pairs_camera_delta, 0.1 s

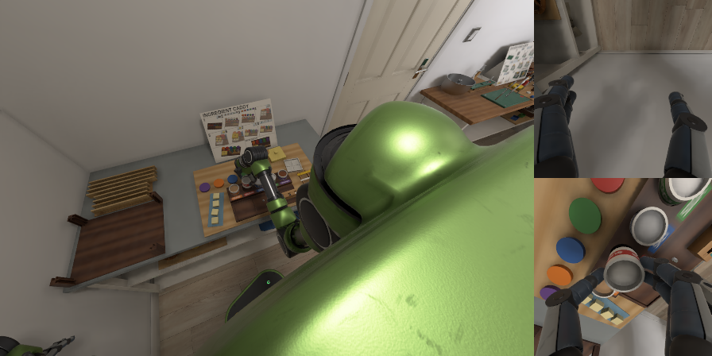R -105 9 916, 0 57 82, 87 40 -28, 44, tips 0 -31 145, 12 30 147, -12 31 146. L -640 594 544, -14 54 83, 25 83 -50, 126, tips 0 75 145, 12 -74 147, -12 -74 147. Base. Head -45 55. Camera 871, 0 -57 -82

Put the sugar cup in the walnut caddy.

R: position x=-4 y=+14 z=+14 rotation rx=+0.0 ry=+2.2 rz=+3.1 grip=-15 thumb thumb_x=+0 thumb_y=+16 thumb_z=-4 index index_x=+0 index_y=-13 index_z=-3 middle middle_x=+0 middle_y=-13 middle_z=-3 | L: position x=+0 y=+0 z=+0
